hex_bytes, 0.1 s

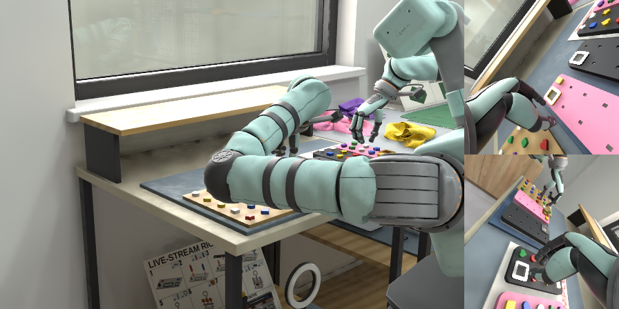R 340 393 1494, -2 100 -1, -95 -2 -32, 15, tips 12 25 104, 18 53 105, 3 53 106. L 119 406 1323, -1 100 3, 48 3 -88, 15, tips 13 -20 105, 13 -58 105, 6 -36 62. Base. Camera 479, 0 28 96, 100 0 0

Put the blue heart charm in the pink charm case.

800800800800800800CD88008008008008008008008008007428DF7F78057FF8DAD35800800800800800800800800800800800800
